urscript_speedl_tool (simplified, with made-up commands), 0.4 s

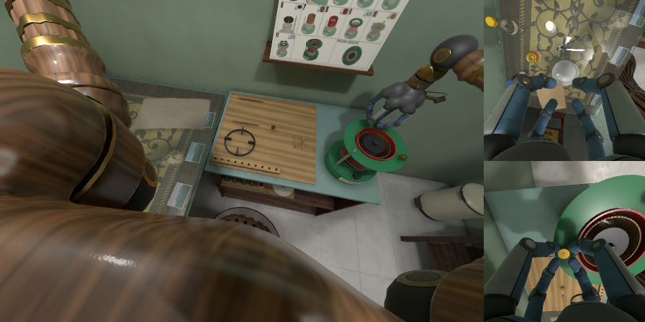R 580 560 456, 0 100 -1, -87 -1 -49, 31, tips 0 -26 179, 25 0 179, 0 25 178, -26 0 179. L -695 344 169, -1 100 0, 69 0 72, 50, tips 0 35 179, 35 0 178, 0 -34 179, -35 0 179. Base. Camera 1555, 0 91 42, 100 0 0

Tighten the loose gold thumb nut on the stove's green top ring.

right: speedl(in_tool([-0.001, 0.000, 0.007, 0.00, 0.00, -1.79]), a=5)
right: rq_move(214)
right: set_thumb([0.000, 0.000, 0.000])
right: set_index([0.000, 0.000, 0.000])
right: set_middle([0.000, 0.000, 0.000])
right: set_ring([0.000, 0.000, 0.000])
left: speedl(in_tool([0.000, 0.000, 0.000, 0.00, 0.00, 0.00]), a=5)
left: rq_move(190)
left: set_thumb([0.000, 0.000, 0.000])
left: set_index([0.000, 0.000, 0.000])
left: set_middle([0.000, 0.000, 0.000])
left: set_ring([0.000, 0.000, 0.000])
set_base([0.000, 0.000, 0.000])
